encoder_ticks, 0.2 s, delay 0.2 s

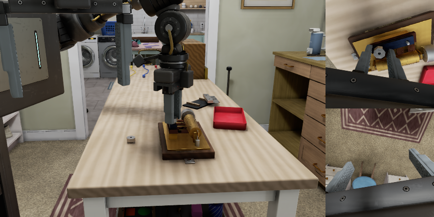R joints 146 28 -134 101 -70 45 -164, 500 -291 240, 0 0 -100, 71 71 0, 110. L joints 115 8 -109 95 -72 23 168, 519 66 80, 0 0 -100, 15 99 0, 31. Torso joints 634. Camera 700 -572 307, -29 91 -30, 95 31 0
3712,2367,520,3194,1252,2555,183,110,3352,2136,807,3125,1223,2309,3954,31,634

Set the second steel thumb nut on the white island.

3712,2367,520,3194,1252,2555,184,110,3365,2133,791,3128,1241,2320,3758,31,634
